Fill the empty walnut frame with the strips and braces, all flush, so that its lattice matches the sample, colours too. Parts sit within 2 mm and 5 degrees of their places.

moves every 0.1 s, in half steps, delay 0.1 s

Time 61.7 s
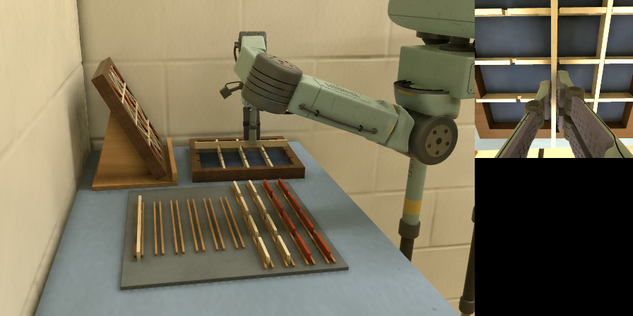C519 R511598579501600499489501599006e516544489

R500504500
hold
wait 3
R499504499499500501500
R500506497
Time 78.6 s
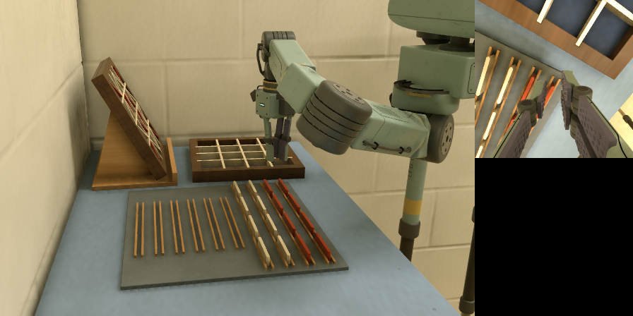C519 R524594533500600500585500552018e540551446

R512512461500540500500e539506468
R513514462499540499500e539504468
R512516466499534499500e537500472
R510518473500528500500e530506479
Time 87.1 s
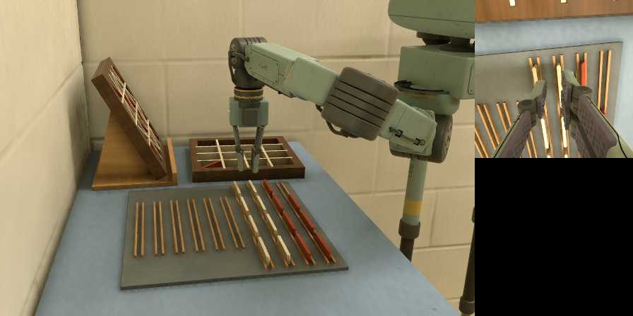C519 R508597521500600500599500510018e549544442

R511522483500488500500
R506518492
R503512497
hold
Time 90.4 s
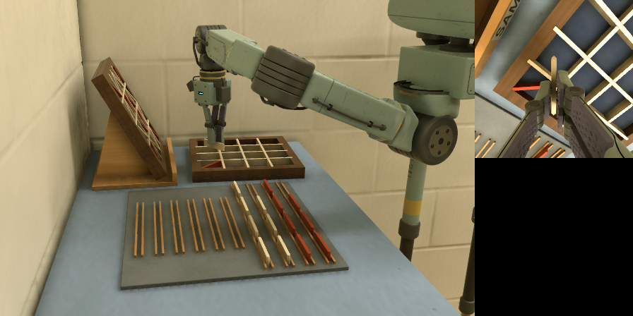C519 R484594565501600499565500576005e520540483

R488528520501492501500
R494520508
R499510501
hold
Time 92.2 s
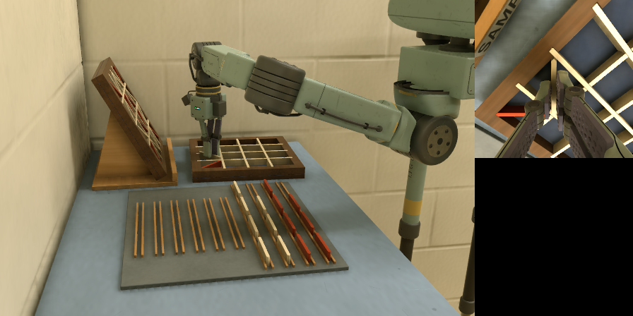C519 R483604568501600500562499578005e517544485

hold
hold
hold
R500502500500500500510
R500502500500500500503
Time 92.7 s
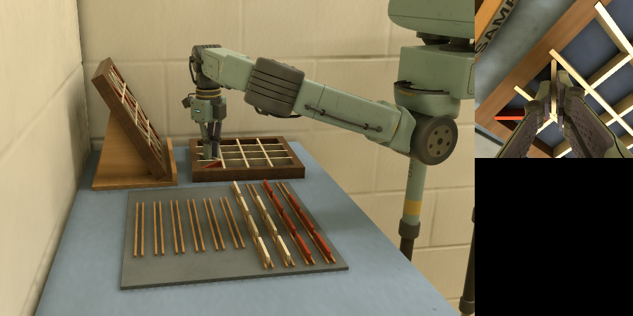C519 R483604568501600500562499578006e517545485

hold
hold
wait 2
R500490500
R500478497500500500510
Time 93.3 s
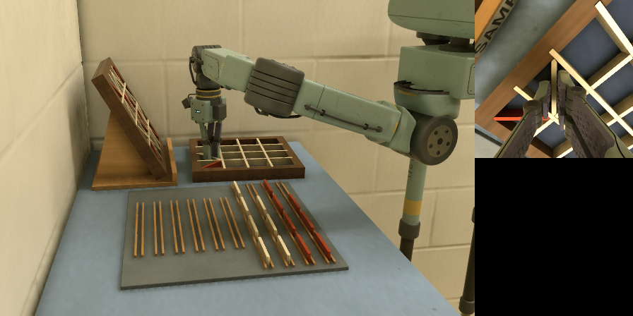C519 R483605568501600500562499578008e517545485

R506464486500504500500
R513456470500508500500
R523454444500516500500
R532458421500522500500
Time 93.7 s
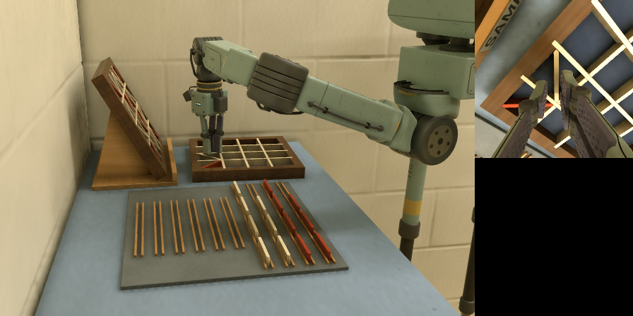C519 R484598565501600501564499576018e519542482

R541470407500526500500
R542480403499530499500
R542488403499530499500
R542494400499530499500
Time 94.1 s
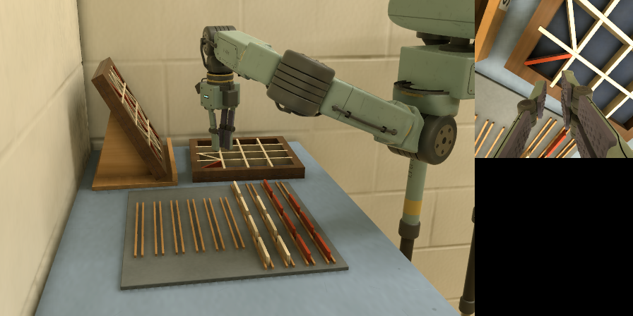C519 R492591545500600500579500561018e532540461

R542498400499530499500
R542502400499530499500
R543508399499530499500
R543512399499530499500e571542427
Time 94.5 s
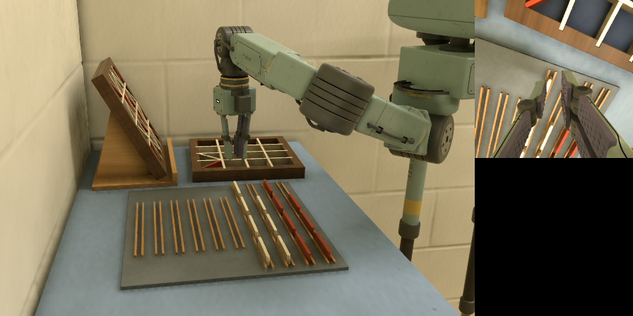C519 R501591524500600500590500544018e545546444

R542516400499530499500e584530432
R541522404499528499500e593514443
R536526417499524499500e583518453
R529528435499518499500e563526464
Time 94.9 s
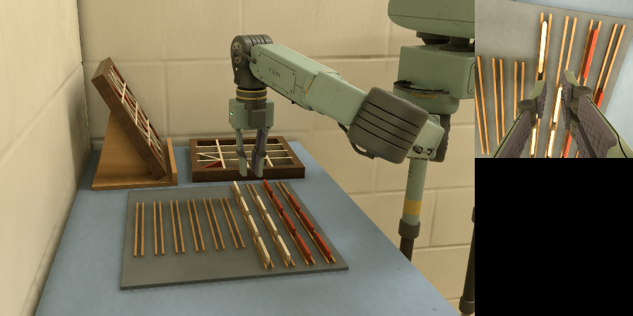C519 R510594504500600500597500524018e563551431

R517528458499514499500e545512478
R510526473499508499500e535490490
R504518487e521480499
R501510496
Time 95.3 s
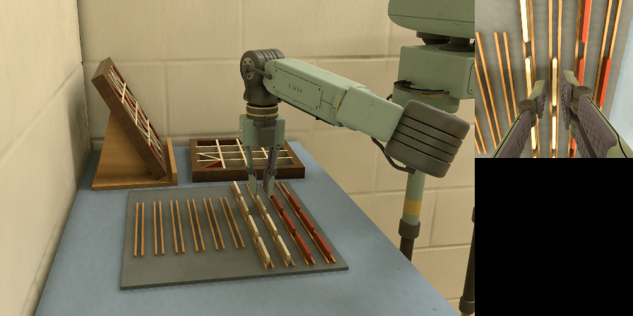C519 R513600496500600500599500516018e571551428

R500504500500500500500
hold
R500500500
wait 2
R500512500
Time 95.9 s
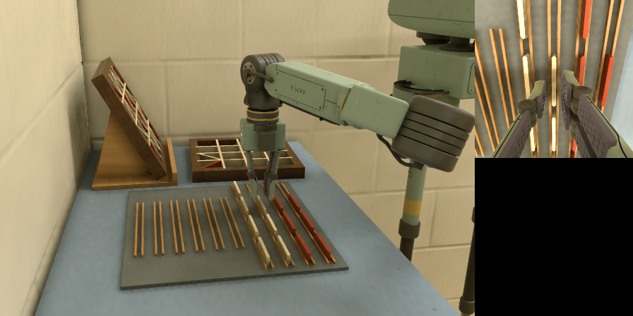C519 R513601496500600500599500516018e571551428

R500522500
R500522500
R500516500500500500482
hold
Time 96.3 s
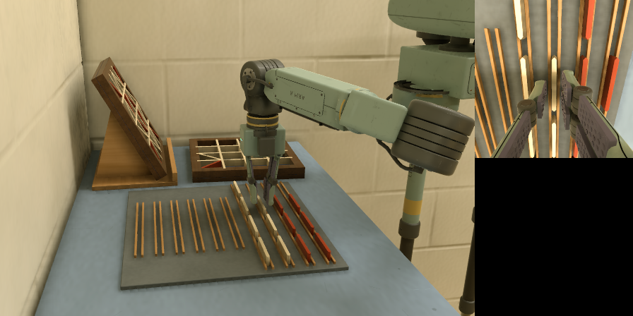C519 R513604496500600500599500516018e571553428

R500504500
R500502500
hold
hold
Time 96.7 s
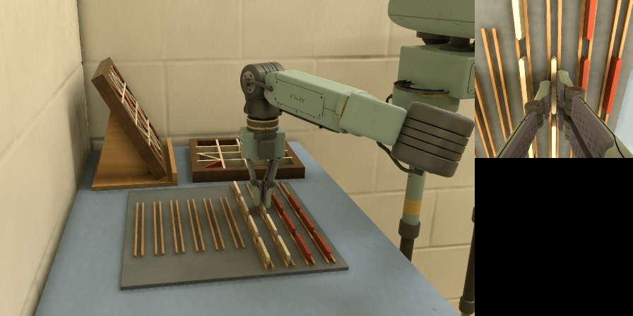C519 R513605496500600500599500516006e571553427

hold
hold
R500492500
R500480503
R496462513500504500500
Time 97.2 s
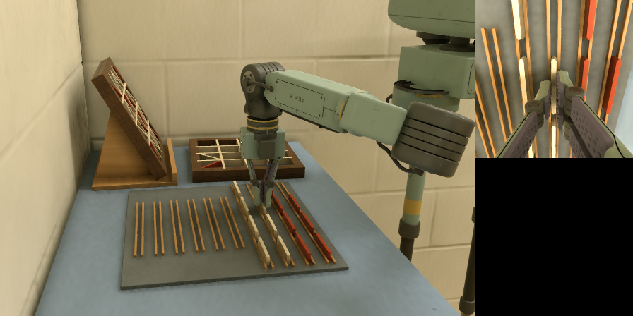C519 R513604496500600500599500516005e571552428

R490452527500508500500
R478448555500516500500
R468452582500522500500
R464464597500526500500
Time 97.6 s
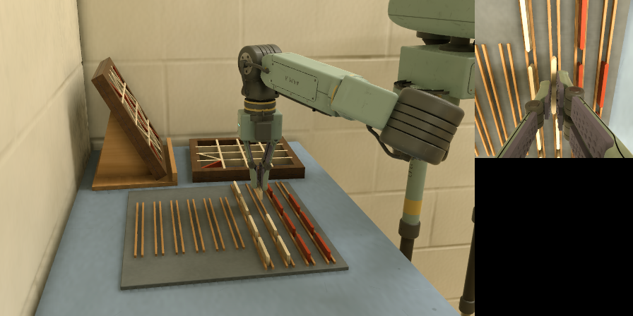C519 R510594504500600500600500508005e561546434

R462474601500528500500
R462482604500528500500
R461488603501528501500
R461492606501530501500
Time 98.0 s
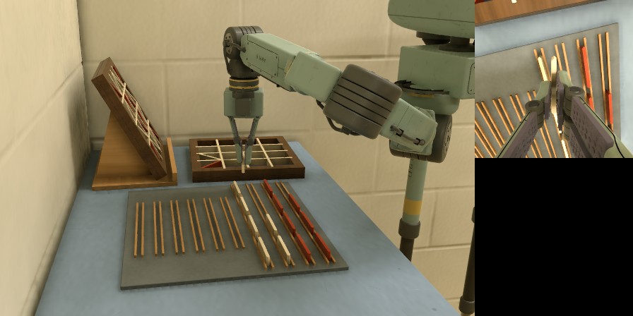C519 R502589525501600499599499488005e542541449

R461496606501530501500
R461500606501528501500
R459504604501528501500
R459506601501528501500
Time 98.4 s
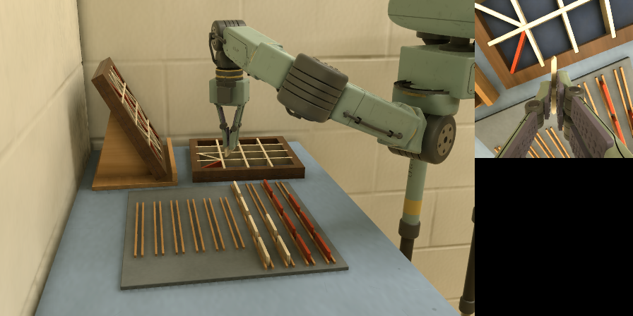C519 R494588547501600499595499468005e527541468

R459510604501530501500
R459516607501530501500
R461522603500528503500
R467526586500524503500
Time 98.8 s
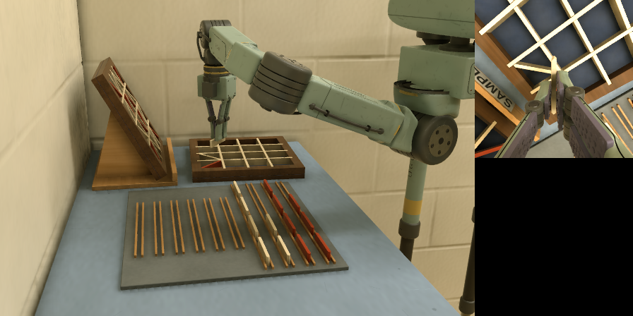C519 R486590569501600499586498449005e517543489

R472526569501520501500
R480528548501514501500
R487526527501508501500
R494520511
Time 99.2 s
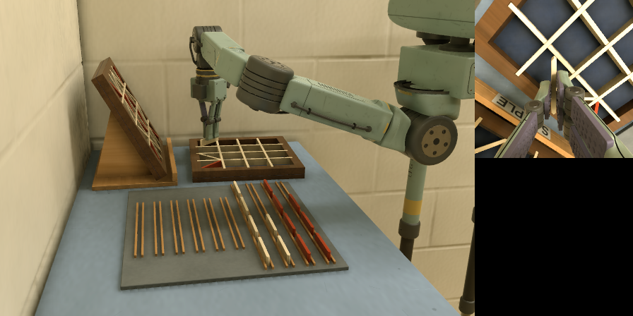C519 R481596582500600499579499438005e513547500

R497512503
hold
hold
hold
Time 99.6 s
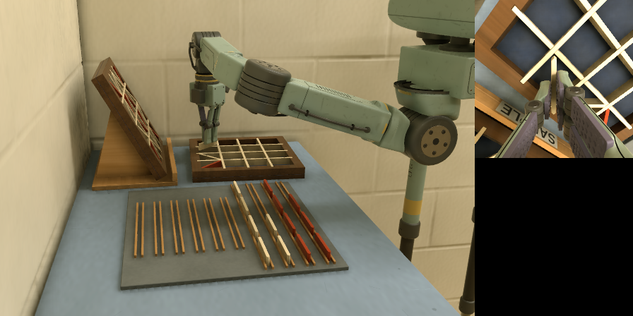C519 R481598583500600499578500438005e513548500

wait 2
R501506501
R503510503
R501512501
R500510500
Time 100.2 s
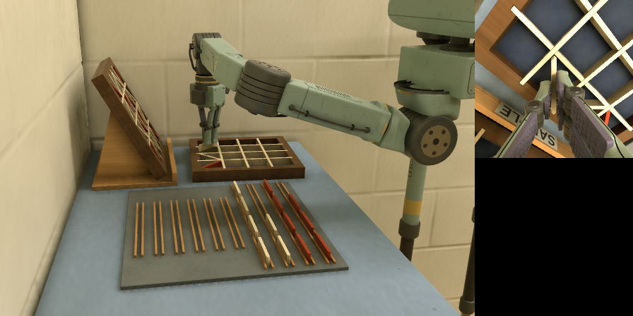C519 R481599583500600499578499438005e513548500

R499508499
R499508499
R499512499
R500516500
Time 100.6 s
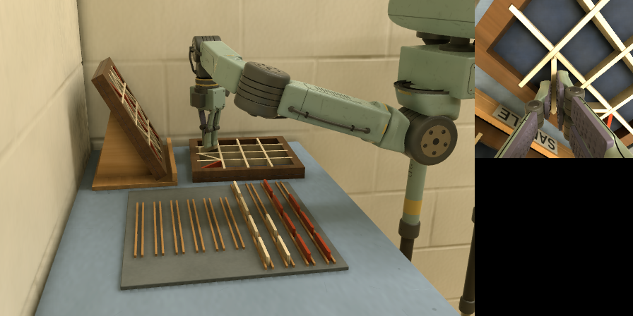C519 R481601583500600499578499438005e512549499

R500518500
R500514500
R500508500
hold
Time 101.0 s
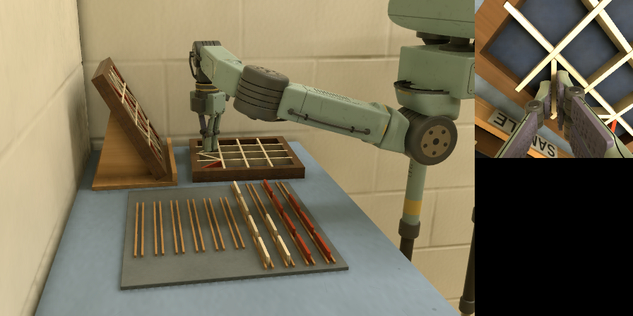C519 R481604583500600499578499438005e512551499

hold
R500502500500500500510
R500502500500500500503
hold
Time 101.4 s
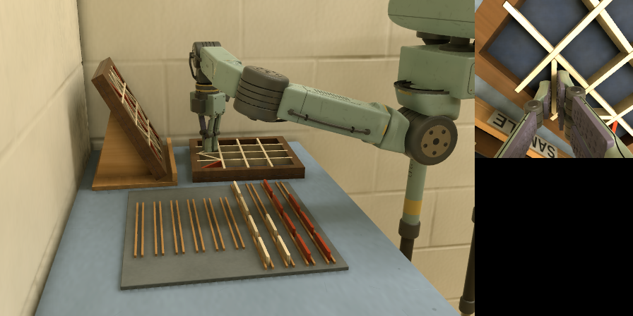C519 R481604583500600499578500438009e512551499

hold
hold
hold
R500490500
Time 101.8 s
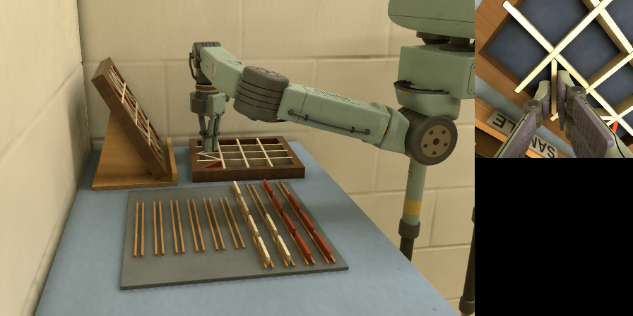C519 R481604583500600499578500438008e512551499

R503478497500500500510
R510462485500496500500
R520454466500490500500
R535456438500482500500
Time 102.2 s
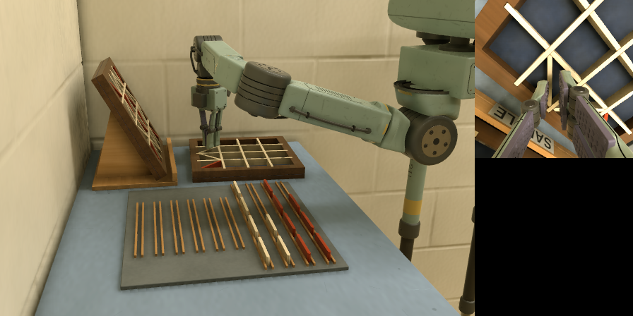C519 R483598580500600499580500440018e514547496

R549462416500476500500
R558472404500474500500
R559480403499472499500
R559488400500472497500
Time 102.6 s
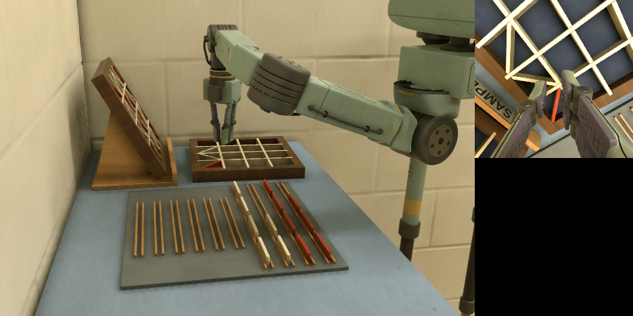C519 R494591562499600500590501456018e522542476

R559492400500472497500
R560496396499470499500
R562498397499470499500
R560502399499472499500
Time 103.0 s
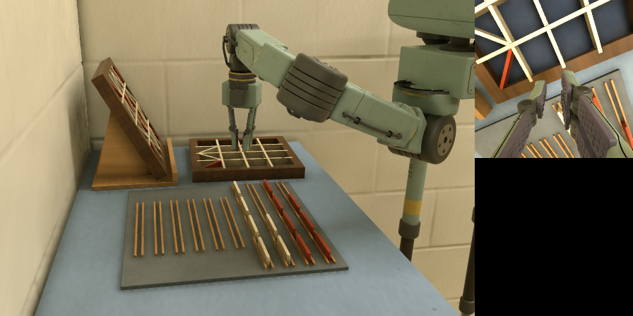C519 R506590541499600500597501475018e535540456

R560506399500472497500
R559510400500472497500
R560512399500470497500
R559516400499472499500
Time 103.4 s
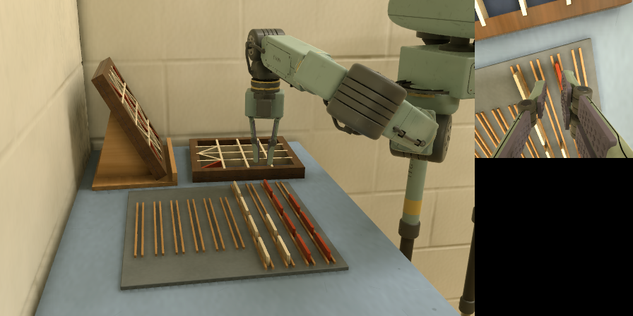C519 R517592523499600500600501492018e550542442

R558520402499472499500
R549524416499476499500
R539526434500480497500
R527528454499486499500
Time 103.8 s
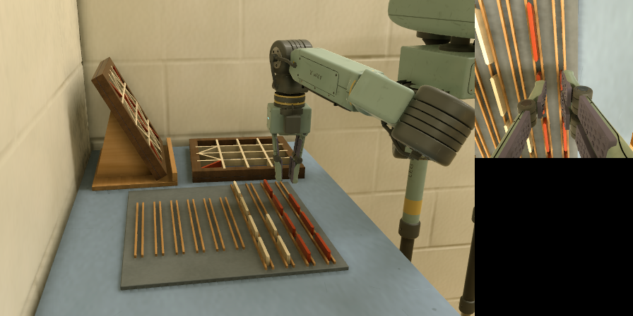C519 R529597503499600500599501512018e576550427

R517524472499492499500
R509520486
R503512494
hold
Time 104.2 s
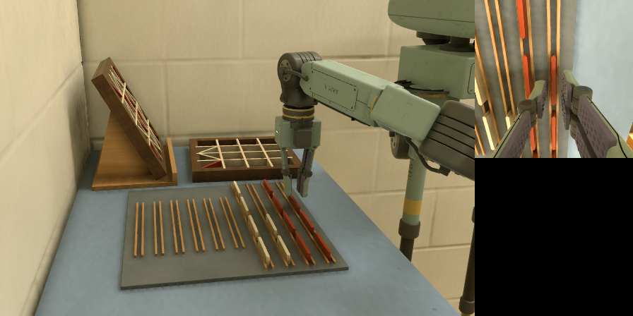C519 R531601499500600500599500516018e581553425

hold
hold
R500512500
R499522501
R500522500
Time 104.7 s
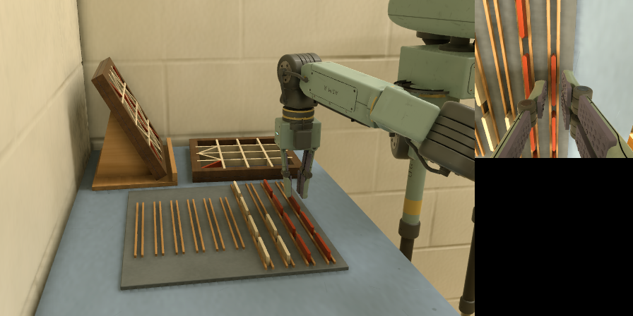C519 R531602499500600499599500516018e581554425

R500514500500500500482
R500508500
R500506500
hold
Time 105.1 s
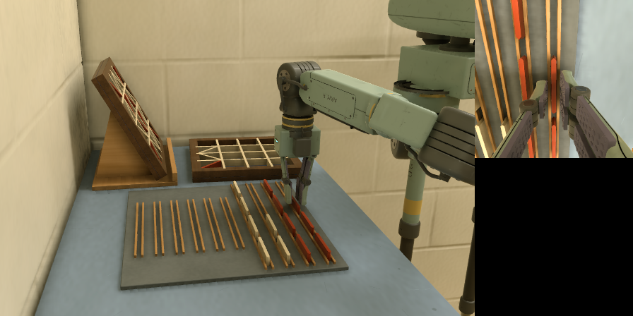C519 R531605499500600499599500516008e581555424

hold
R500490500
R500478503
R494464511500508500500
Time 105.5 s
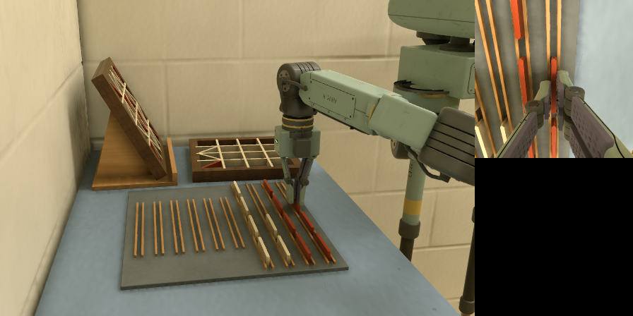C519 R531604499500600499599500516006e581554425

R487456524500516500500
R478458541500528500500
R473464552500536500500
R470472558500540500500
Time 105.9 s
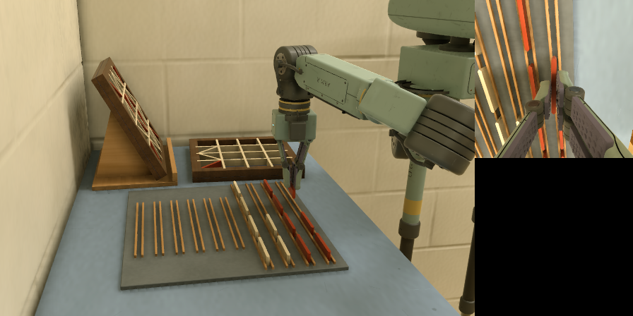C519 R529596503500600499600500505005e574550427

R468478559501540499500
R470486558503540500500
R470488558501540501500
R470490558501540501500
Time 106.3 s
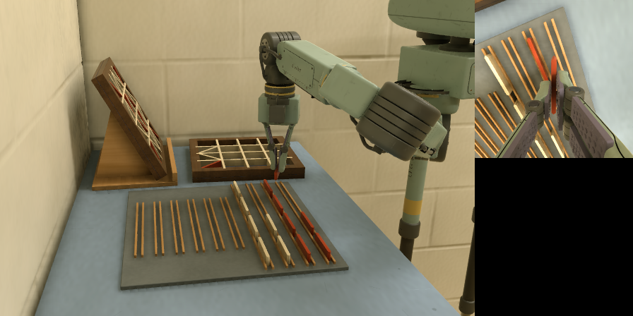C519 R521591517500600500596500472005e554548437

R470490558500540500500
R470492558500540500500
R470492558501540501500
R470494558501540501500
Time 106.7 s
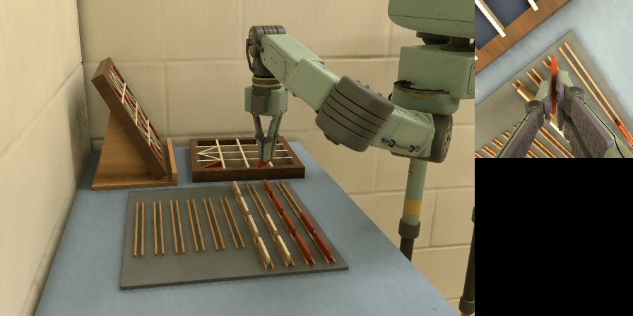C519 R515589529501600500584499446005e541547447

R470496558501540501500
R470498558501540501500
R470498558501540501500
R470498558501540501500
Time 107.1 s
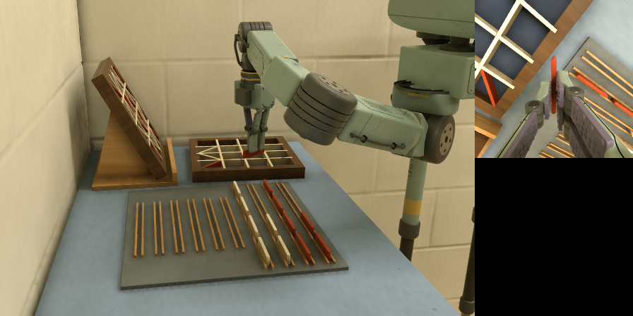C519 R509589541500600500565500424005e530548457

R470498558500540500500
R471500559500542500500e464498555
R470500558501540501500e477480551
R470500558501540501500e480480551
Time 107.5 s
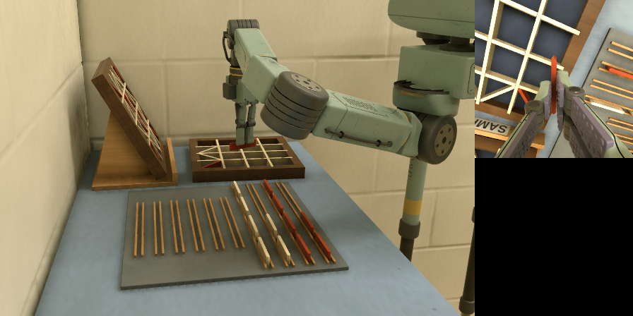C519 R503588553501600500540499408005e523547469

R470500558501540501500
R470504558501540501500
R470504558501540501500
R470504558501540501500
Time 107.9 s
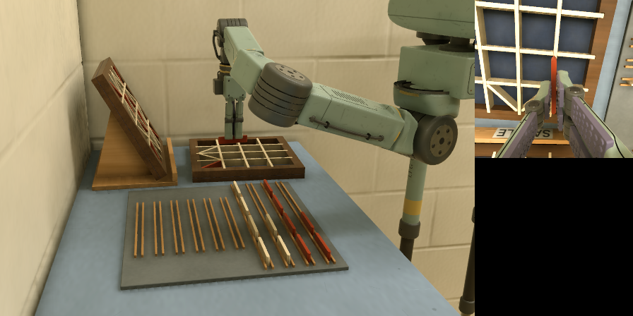C519 R496589565501600500512500401005e517548481

R470506558501540501500
R470508558501540501500
R470506558501540501500
R470508558501540501500
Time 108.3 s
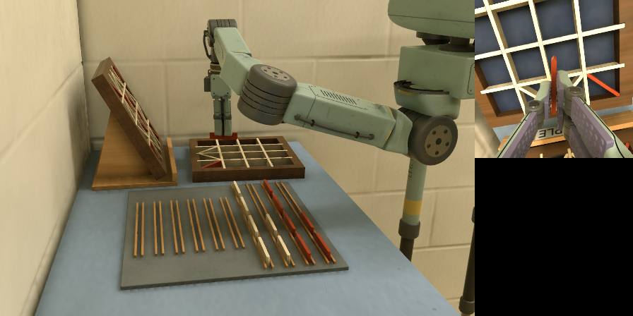C519 R490590577501600500483501401005e513550494

R470510558501538501500
R470514558501540501500
R471516556501540501500
R475518549501534501500
